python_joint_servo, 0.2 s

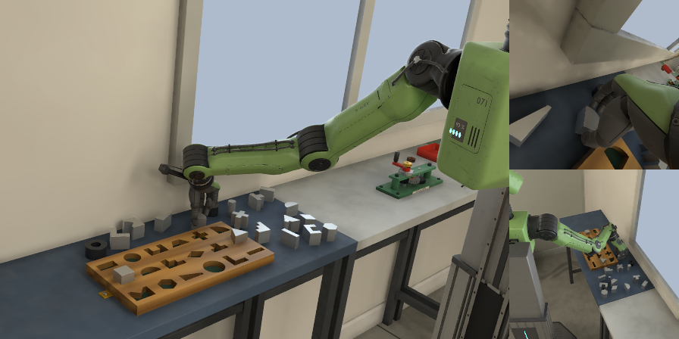R joints 20 38 55 -95 110, 382 -587 35, -2 -1 -100, -64 -77 2, 44, tips 15 17 124, 24 77 125, 6 77 125, -10 40 66. Torso joints 841. Camera 977 817 786, -43 -82 -37, -90 42 12
arm.servo_j([0.349, 0.665, 0.956, -1.658, 1.915])
arm.gripper.move(0.044)
arm.move_thumb(0.015, 0.017, 0.124)
arm.move_index(0.024, 0.077, 0.125)
arm.move_middle(0.006, 0.077, 0.125)
arm.move_ring(-0.010, 0.040, 0.066)
torso.move(0.841)

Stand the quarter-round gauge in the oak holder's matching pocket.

arm.gripper.move(0.035)
arm.move_thumb(0.015, 0.022, 0.124)
arm.move_index(0.024, 0.072, 0.125)
arm.move_middle(0.006, 0.072, 0.125)
arm.move_ring(-0.010, 0.041, 0.066)
